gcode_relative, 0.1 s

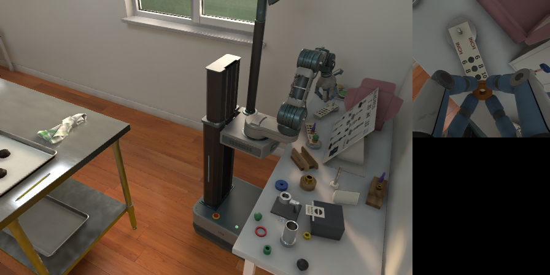R 290 452 136, 17 23 -96, 15 -97 -20, 23, tips 0 -20 157, 22 0 156, 0 22 157, -20 0 157. Base. Camera 542 -1236 1017, -43 67 -61, 84 55 0

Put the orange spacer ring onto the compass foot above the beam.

G91 G1 X3.7 Y20.9 Z-9.4 A-2.7 B1.6 C1.3 S8.6
